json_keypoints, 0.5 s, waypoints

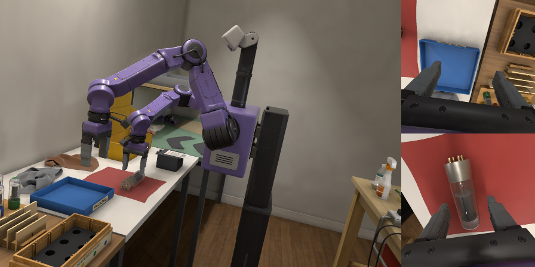R 420 116 71, 0 0 -100, 100 -3 0, 68. L 428 422 200, 0 0 -100, 0 100 0, 94. Base. Camera -79 1309 554, 19 -96 -22, -96 -23 17
{"right": {"points": [420.1, 116.2, 191.4, 376.3, 117.1, 71.4, 464.0, 114.9, 71.4]}, "left": {"points": [428.1, 422.1, 319.6, 428.1, 479.0, 199.6, 428.1, 365.0, 199.6]}, "base": [0.0, 0.0, 0.000]}

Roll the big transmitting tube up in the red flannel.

{"right": {"points": [415.5, 111.7, 193.9, 373.4, 109.6, 74.0, 457.1, 113.2, 73.8]}, "left": {"points": [422.9, 412.4, 314.3, 422.9, 465.0, 194.4, 422.9, 360.0, 194.3]}}
